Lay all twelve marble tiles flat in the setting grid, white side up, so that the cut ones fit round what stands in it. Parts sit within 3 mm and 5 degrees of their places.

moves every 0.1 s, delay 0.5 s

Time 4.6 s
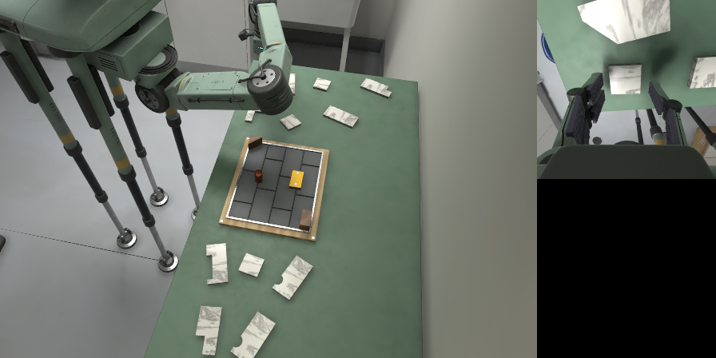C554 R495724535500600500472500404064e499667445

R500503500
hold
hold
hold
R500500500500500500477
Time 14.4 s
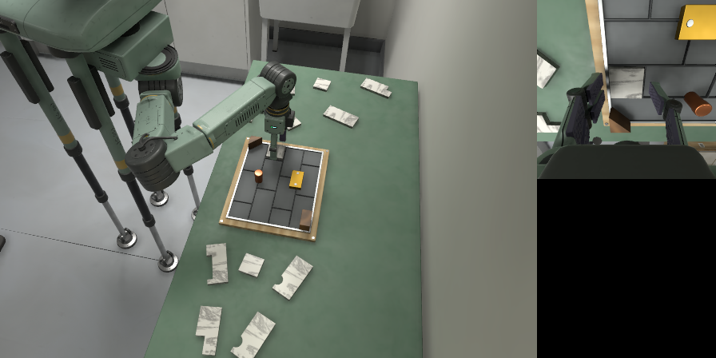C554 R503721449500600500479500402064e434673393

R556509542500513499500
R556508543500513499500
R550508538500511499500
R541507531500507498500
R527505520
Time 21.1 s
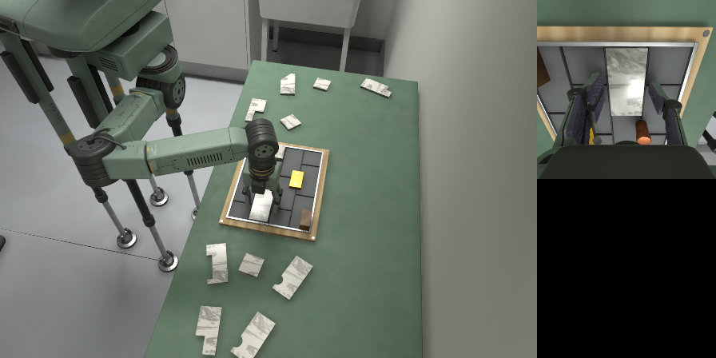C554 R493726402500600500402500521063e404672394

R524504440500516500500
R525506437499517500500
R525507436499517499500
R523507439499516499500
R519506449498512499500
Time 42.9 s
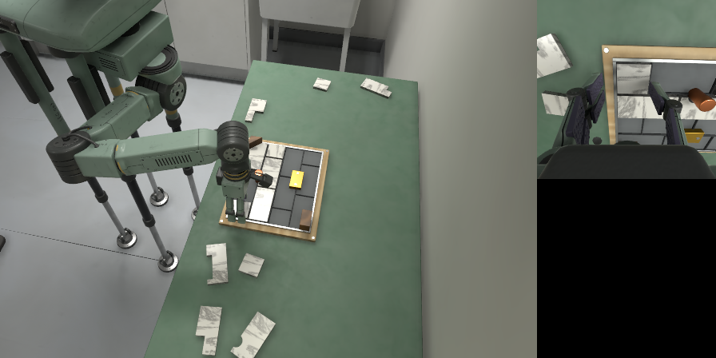C554 R479720394500600499516501599064e390674397

R512504435498467500500
R511505439498469500500
R510505442498471500500
R510504446498475500500
R509503453498483500500
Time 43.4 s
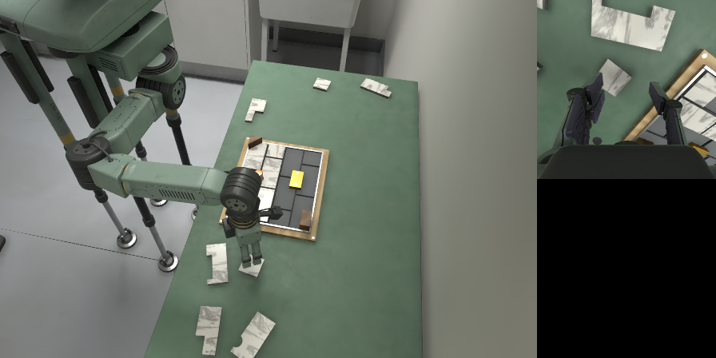C554 R485721362500600501464499593064e402676394

R507503467498492500500
R503502482
R501500493
hold
hold
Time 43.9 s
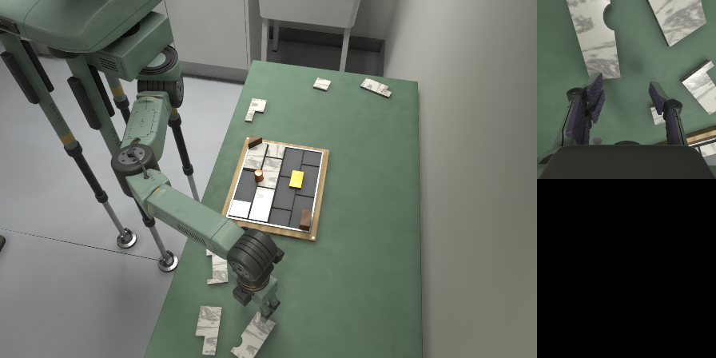C554 R491723330500600502421499561064e428678392

R501509500
R501516500500501500500
R500516500
R500509500
R500504500
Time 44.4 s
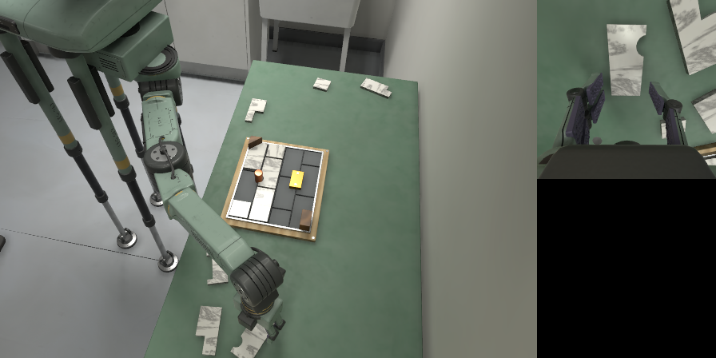C554 R493723321500600501417500555064e441679394

hold
hold
hold
R500500500500500500477
hold
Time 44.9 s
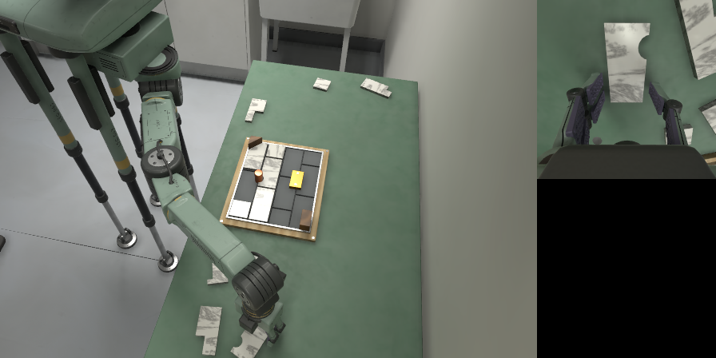C554 R493729321500600500417500556064e439681393

hold
hold
hold
hold
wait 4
R500492501
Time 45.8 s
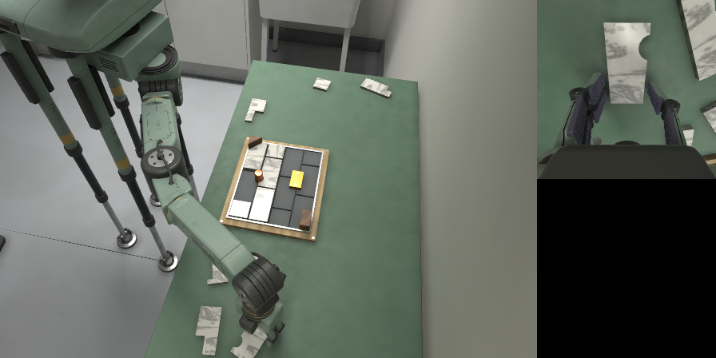C554 R493729321500600500417500556057e439682393

R500477501
R499467511500507500500
R497466528500520500500
R494473540501531501500
R493483546502540501500
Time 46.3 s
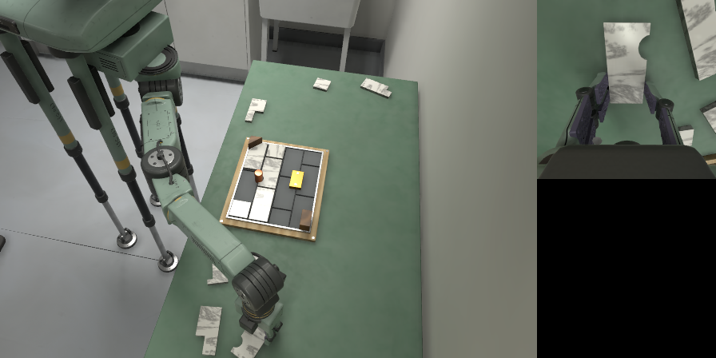C554 R493729321500600500417500556049e439682393

R493493550503546501500
R493498550503548500500
R493499550503548500500
R494499550503549500500
R494500550503549499500
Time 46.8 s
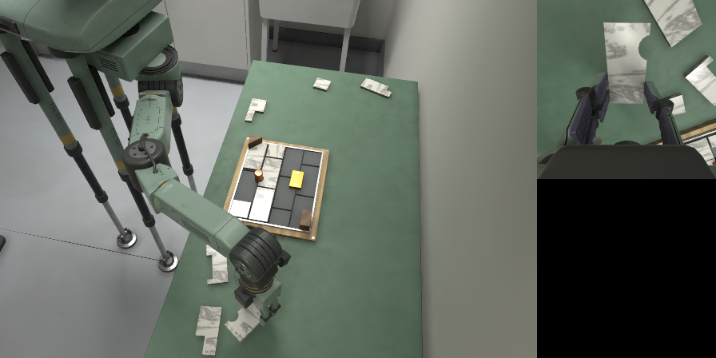C554 R492715331500600500434500575049e429674392

R494500550503548499500
R493499550503548499500
R494499550503548499500
R494500550502549498500
R494500549502548498500e478490511
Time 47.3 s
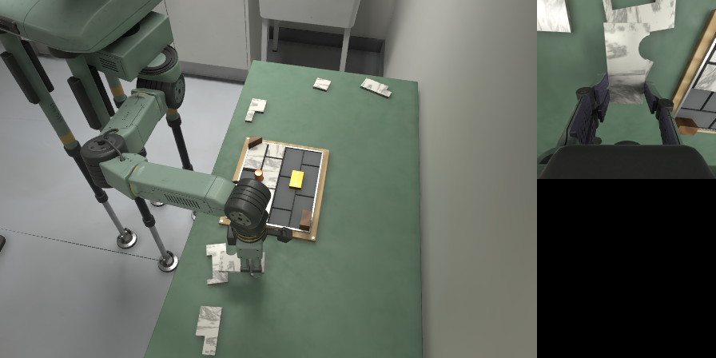C554 R488713357500600503513497599049e408671394

R493500551502548498500e480495509
R493500553502547498500e484500506
R493500552502541499500e489497506
R495500546501527499500e495503501
R496500532501513500500e500509496
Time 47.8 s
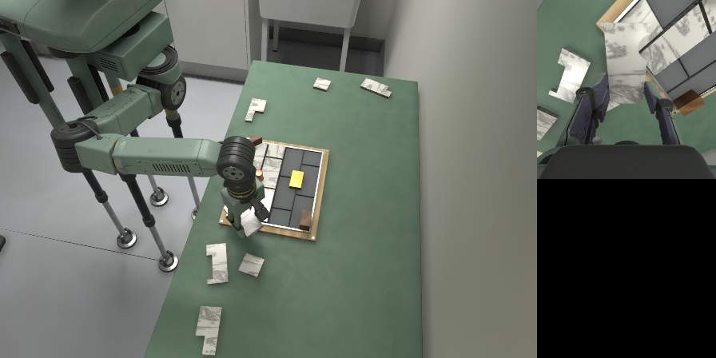C554 R485713382506600502584494554049e393664399

R498500516e501510495
hold
hold
hold
R501512500
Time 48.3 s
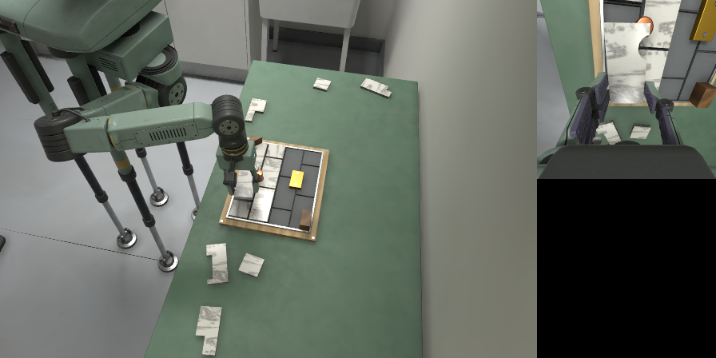C554 R481713408509600497598490484049e386663403

R500524500500501499500
R500525500
R500519500
R500512500
R500508501
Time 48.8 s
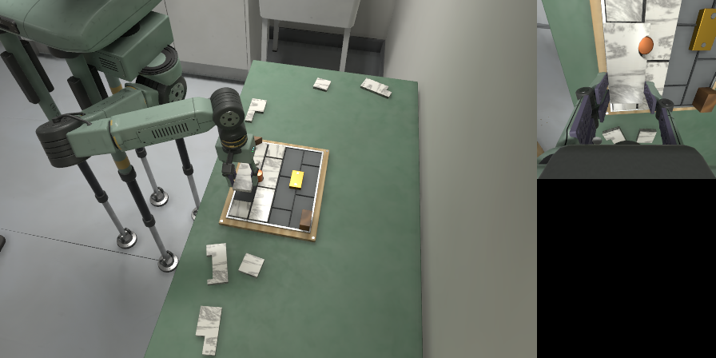C554 R481714412509600498597491480049e387666401

hold
R500501500
hold
hold
R500500500500500500514
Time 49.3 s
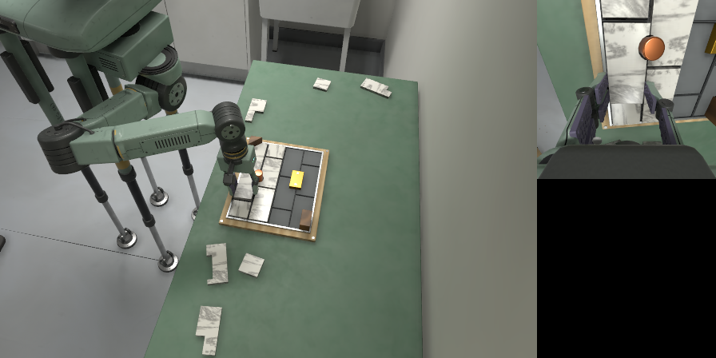C554 R481724412510599498597490479049e386669401

hold
hold
hold
R500498500
R500487500
R500477496
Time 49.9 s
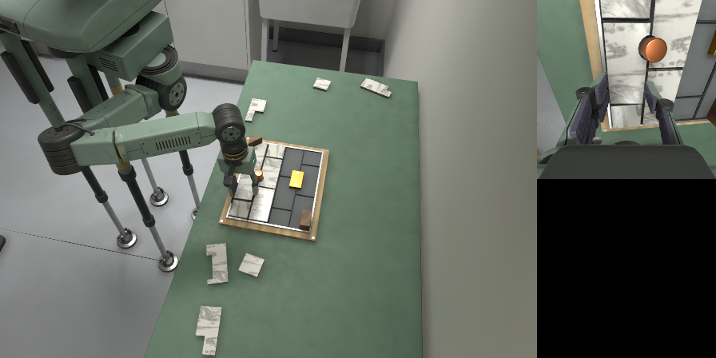C554 R481725413510599498597490479051e386670400

R502479479500501501500
R504489460501502502500
R507499448501504503500
R507506445501505503500
R507509443500506503500e518507491
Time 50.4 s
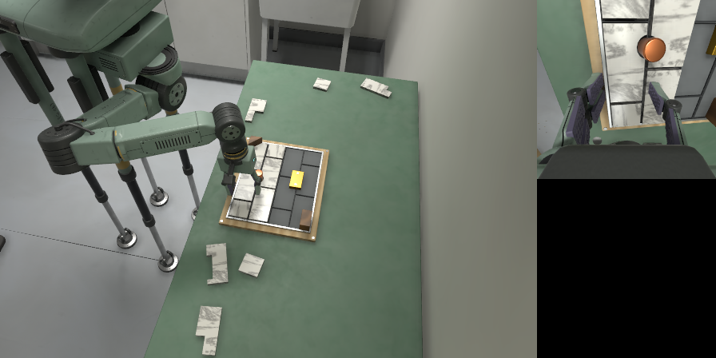C554 R481721412510599498597490479063e386668401

R507510442500506503500e521509490
R507510441500506504500
R506509445500505503500
R505507455499504502500
R504506466499502501500
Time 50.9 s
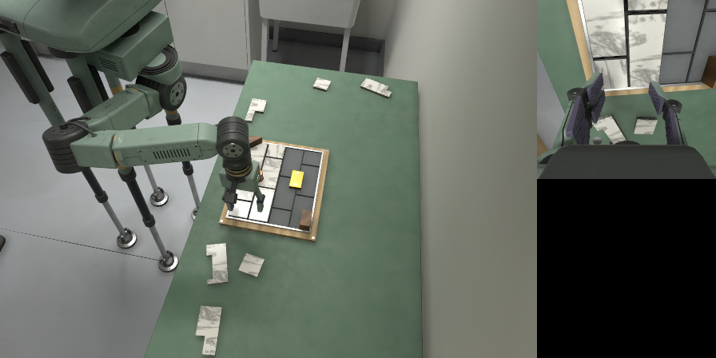C554 R483718392506600499596494474063e390668399

R503503482
hold
hold
R500501500
hold
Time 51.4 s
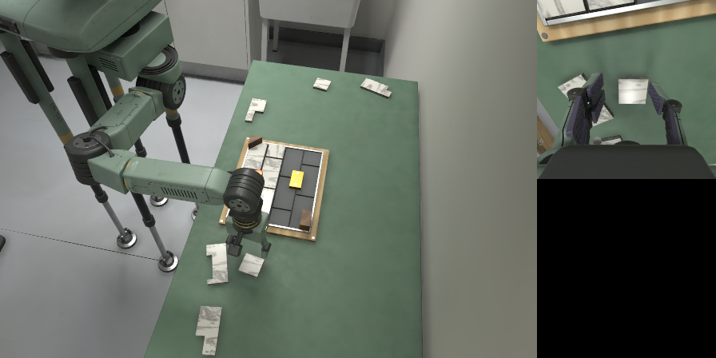C554 R487723364500600501594500465063e402672395

hold
R500508501
R499515501500501500500
R499516500
R500509500
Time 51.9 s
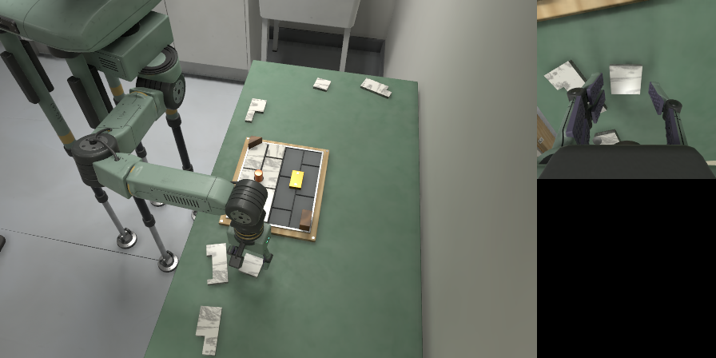C554 R487724359500600500593500464063e404672394

R500504500
hold
hold
hold
R500500500500500500477
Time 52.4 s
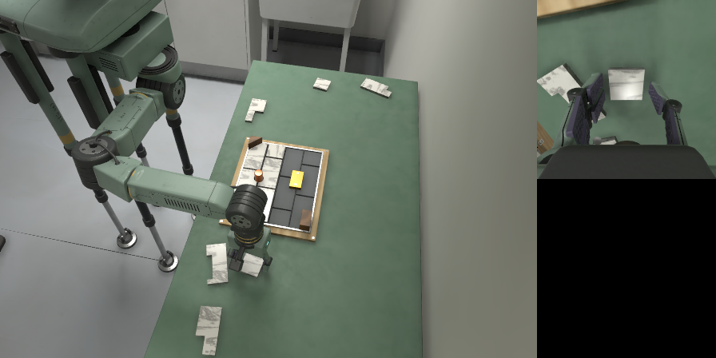C554 R487729359500600500593500464063e403675394

hold
hold
hold
hold
hold
hold
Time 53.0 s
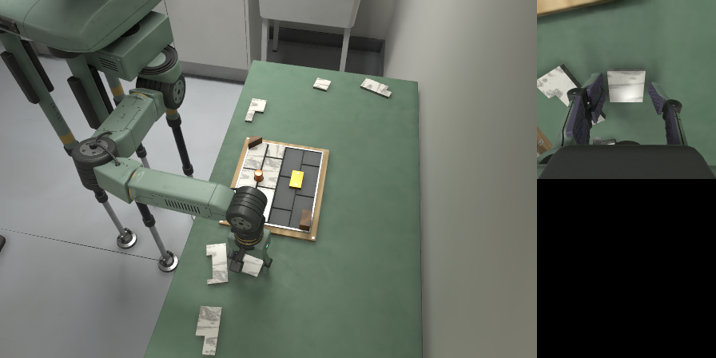C554 R487729359500600500593500464061e403675394

hold
R500493500
R500481500
R504469507500498501500
R511462519501496502500
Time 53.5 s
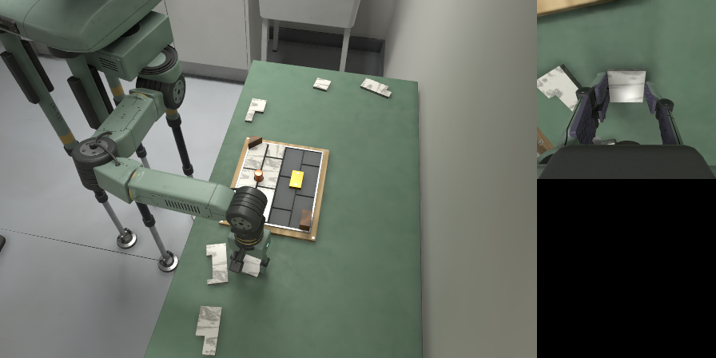C554 R487729359500600500593500464049e403675394

R518469533501494503500
R524483543501493504500
R528494548501493504500
R529499550502493504500
R525500545502494504500e526498499
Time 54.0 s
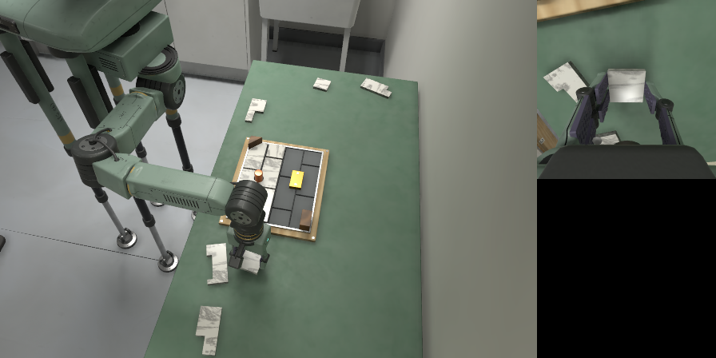C554 R488722360500600500593500464049e404671394

R519500534
R513500522501498501500
R505500509
hold
hold
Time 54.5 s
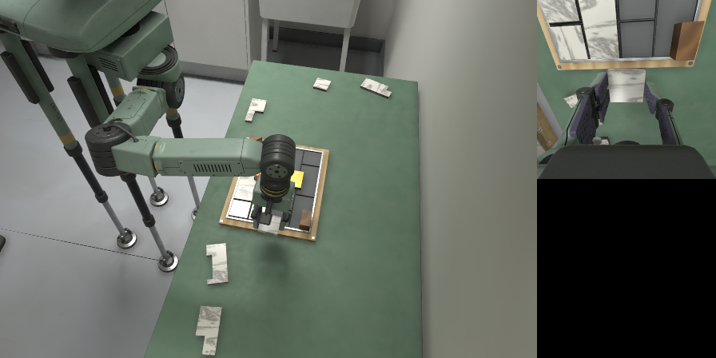C554 R500713383493600501597507476049e416664395

hold
R500512500
R500524500
R500525500
R500519499
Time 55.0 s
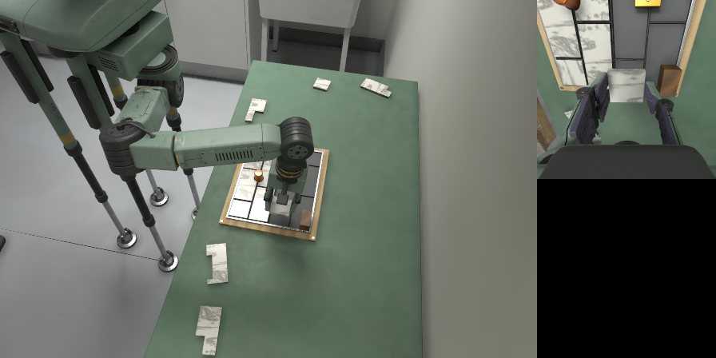C554 R506714393490600502597510480049e422663395

R500513500
R500509500
hold
hold
hold
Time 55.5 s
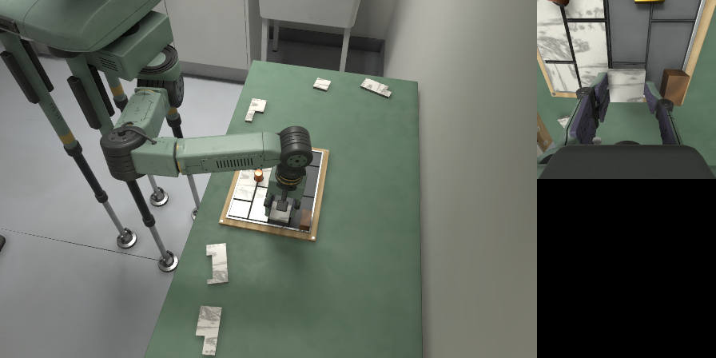C554 R506721393490600502597510480049e421667394

R500500500500500500515
hold
hold
hold
hold
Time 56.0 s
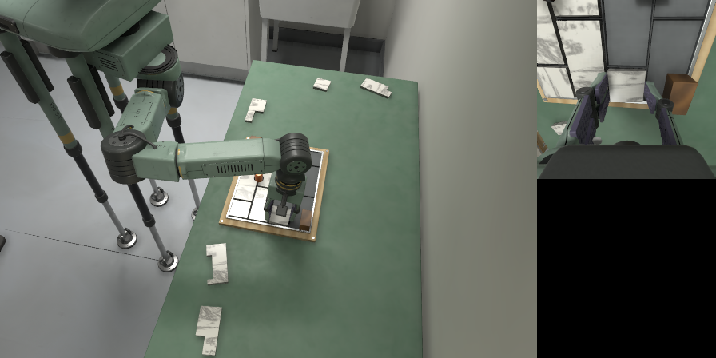C554 R506725393491600502597510480049e421668394

hold
R499491499
R499475498
R491472485
R478485464500499499500
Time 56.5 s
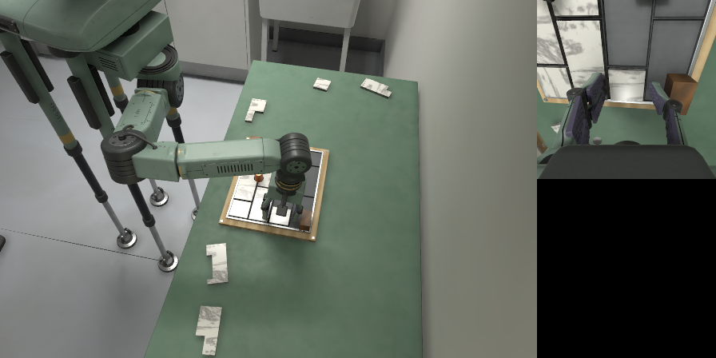C554 R506725393491600502597510480064e421668394

R467499446500498498500
R464505442499496498500
R464507442499496498500e474514499
R464507443499496497500
R464507442499496497500
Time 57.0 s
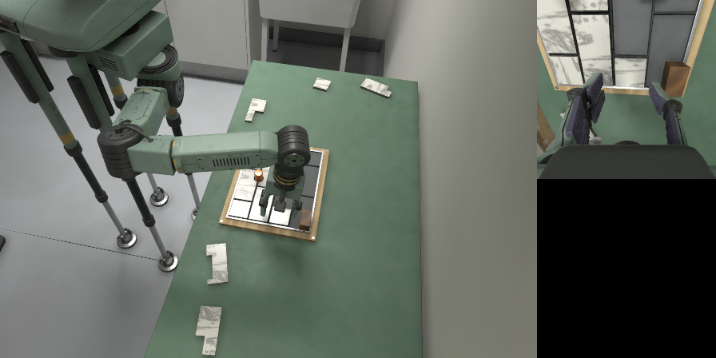C554 R502716386491600502598509480064e418665395

R465507442499496498500
R465507442499496498500
R465508443499496497500
R468507448499497498500
R473506456499498499500
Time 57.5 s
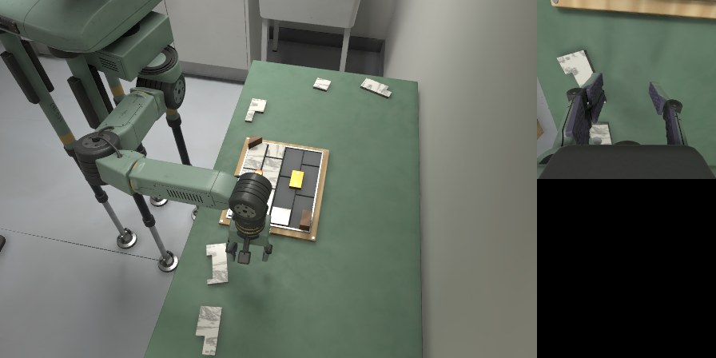C554 R484719358496600501599504486064e406670394

R484504473
R493502488
R499500497
hold
hold
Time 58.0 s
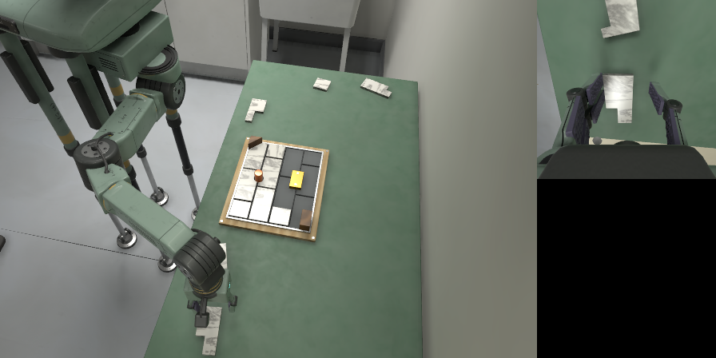C554 R465723327500600501600500493064e406676393

hold
R501508500
R501515500500501500500
R501515499
R500510500
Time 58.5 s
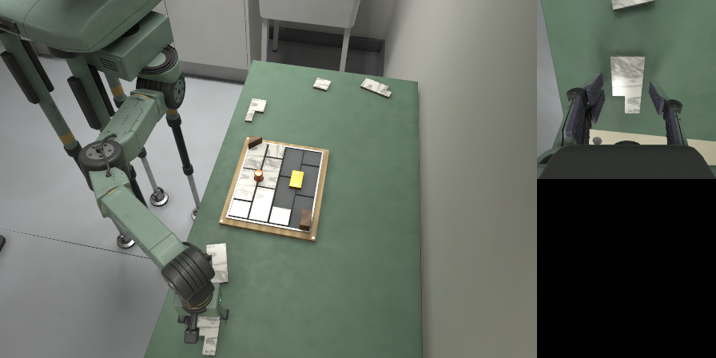C554 R463724324500600500600500493064e407676393

R500505500
hold
hold
hold
R500500500500500500477
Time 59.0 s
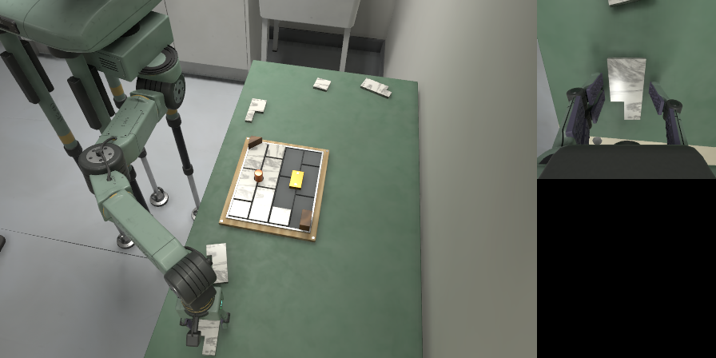C554 R464728324500600500600500492064e406678392

hold
hold
hold
hold
hold
hold
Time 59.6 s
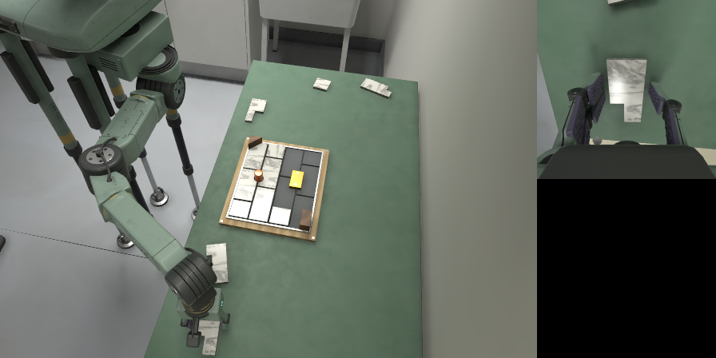C554 R463729324500600500600500492060e406679392

hold
R500492501
R501478501
R506467510500493500500
R514465526500480499500
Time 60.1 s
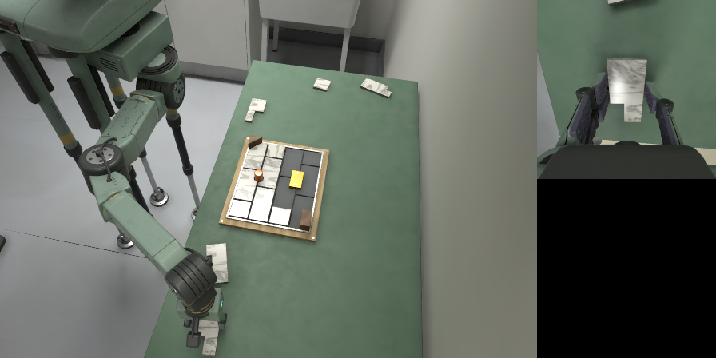C554 R463729324500600500600500492049e406679392

R520472538500468499500
R522482542500459499500
R522493541501454499500
R522499540502454499500
R522500542502453499500
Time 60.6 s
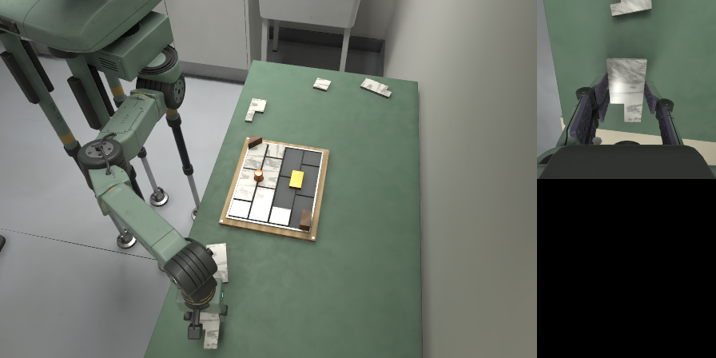C554 R466718328500600500600500505049e405674394

R522500542502453499500e501498500
R522499540502454499500e504496500
R522500541503453499500e507498499
R522500541503453500500e511503497
R522500542502453500500e513494499
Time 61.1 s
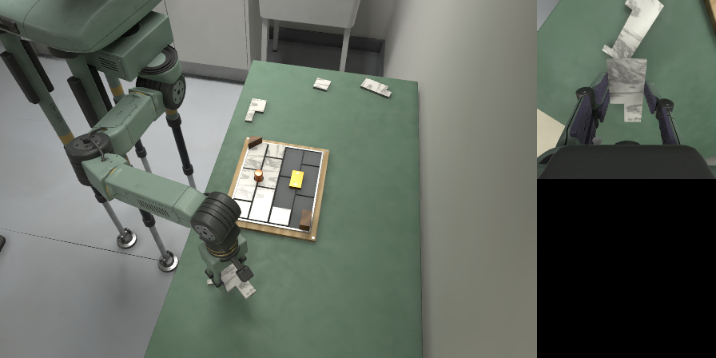C554 R477714348501600501572498570049e401672395

R522500541502454500500e515491500
R522500542502453501500
R522500541502454501500
R522500540501454501500e522496499
R522499541501455501500e523489502
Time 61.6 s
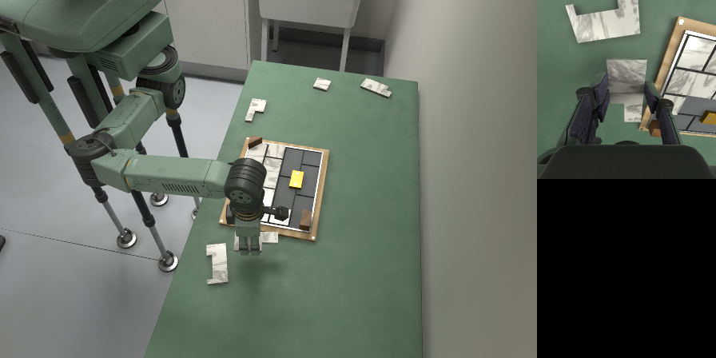C554 R488714370500600505494495600049e404672394

R524499546501455501500e528493501
R523500544501464501500e529499500
R519500535501479501500e525499501
R513499524501491500500
R506499511
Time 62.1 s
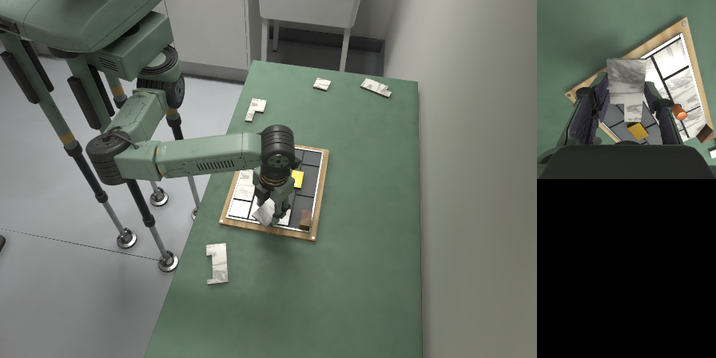C554 R500714391493600504421492561049e414669394

hold
R499500499500500500500
hold
R500506500
R500518500
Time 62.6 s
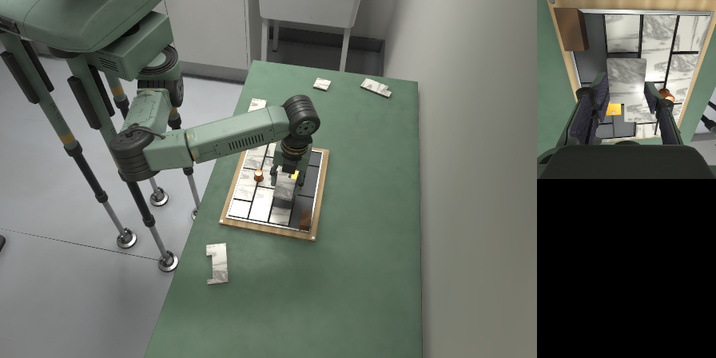C554 R509714410491600502403490521049e427667394

R500525500
R500522500
R500516500
R500510500
R500506500
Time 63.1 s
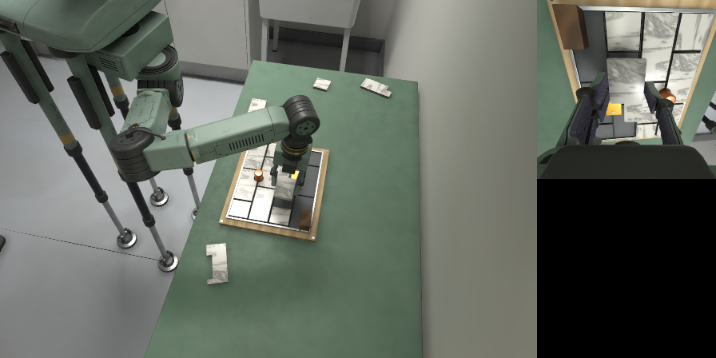C554 R509715410490600501403490521049e427667394

hold
hold
hold
R500500500500500500514
hold
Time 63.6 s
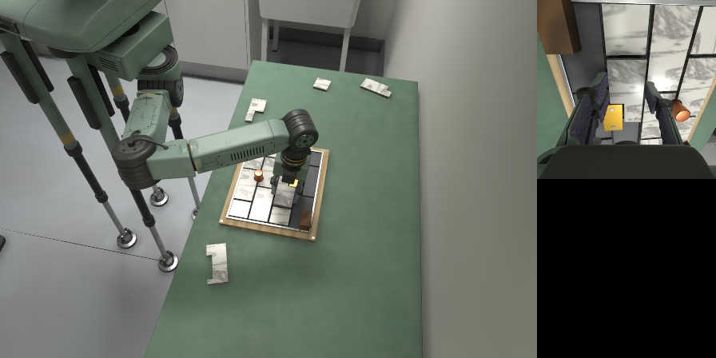C554 R509725410491600501403490521049e426672393

hold
hold
hold
hold
R503494503
R507483510500499500500
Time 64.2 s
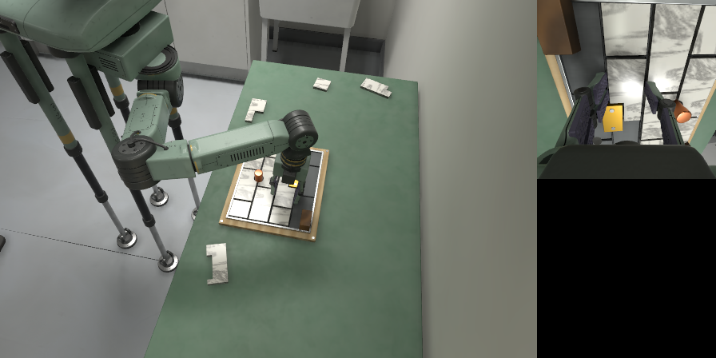C554 R509725410491600501403491521056e426673393

R516480524500496500500
R527489541500492499500
R535498553500488499500
R537502557500484499500
R536503556500482499500
R537503558500481498500
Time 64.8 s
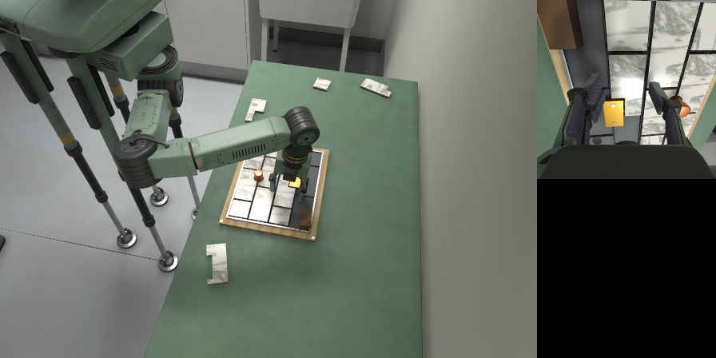C554 R511722411491600502402490520063e428671393

R536503556501481498500
R537502557501481498500
R537503556501481498500
R537503557501480497500
R537503557501481498500
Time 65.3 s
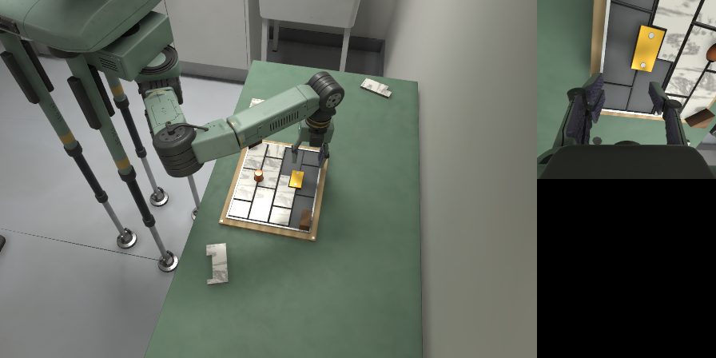C554 R529720440492600499401492493063e457669402

R537502555501481498500
R537502556501481498500
R537503556501481497500
R537503556501481497500
R537503555501481498500
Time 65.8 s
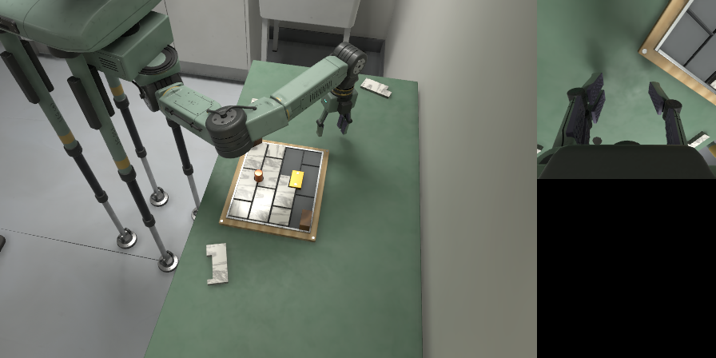C554 R547721468495600498408494462063e478670415

R537503556501482498500
R537503557502484498500
R534502551501489498500
R527502539500494498500
R519501526
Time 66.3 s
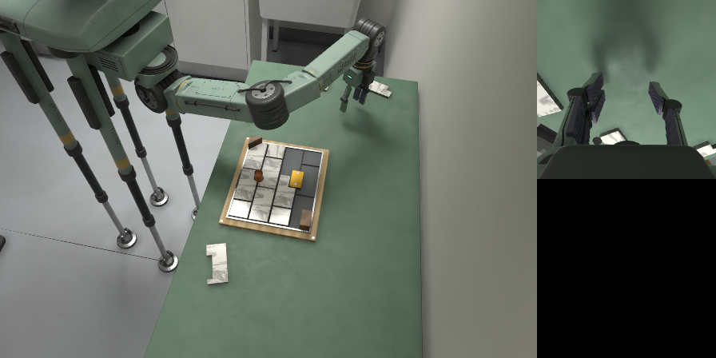C554 R568722500498600498428497430063e502674448

R509500510
hold
R501500498
hold
R501504500
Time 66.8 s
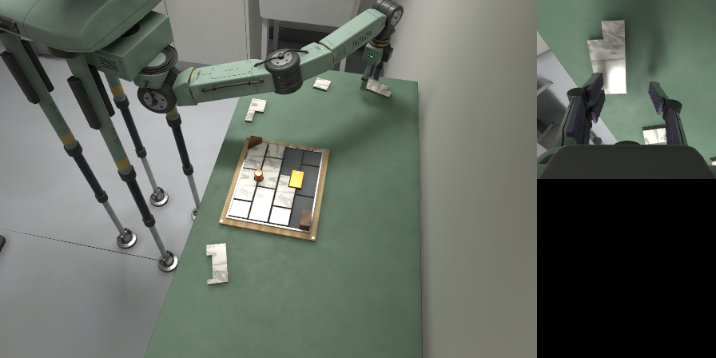C554 R584724525499600500444499417063e509677478

R502512500500499500500
R502515501
R501512501
R500506501
R500502500
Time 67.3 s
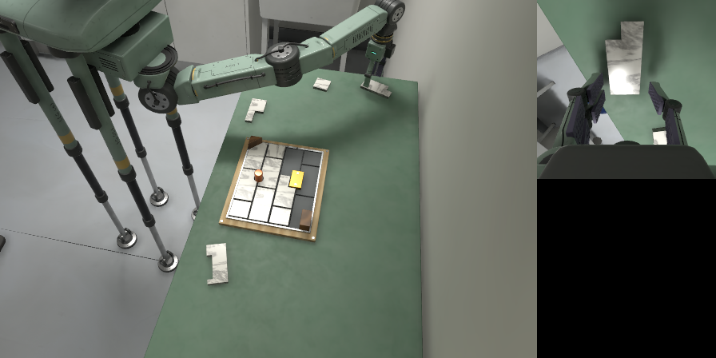C554 R586724528500600499445500417063e509677483

hold
hold
R500500500501500500477
hold
R500500499500500500500
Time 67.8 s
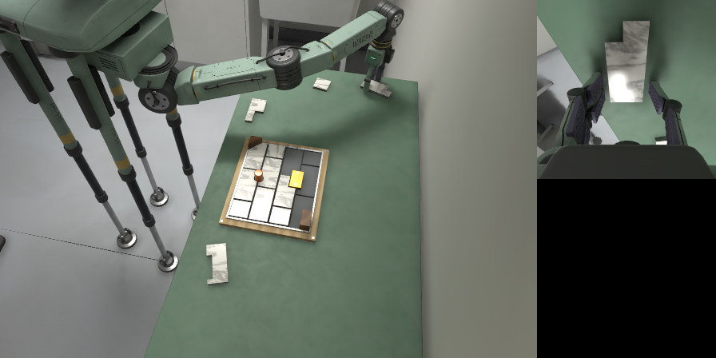C554 R586729528500600499445499416063e509680483

R500500500
hold
hold
hold
hold
R499491500
